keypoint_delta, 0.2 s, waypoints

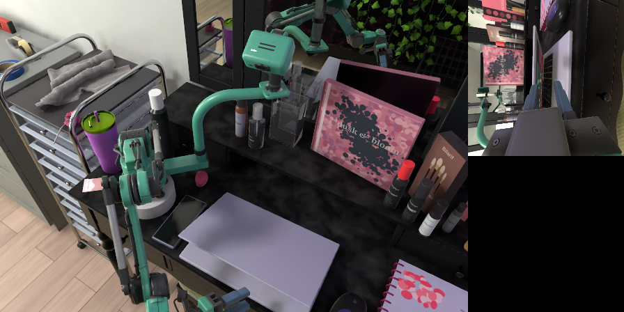R 15 736 320, 83 23 51, -1 92 -40, 24. Camera 807, 0 71 70, 100 0 0

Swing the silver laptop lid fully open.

R507521494494490506487495523
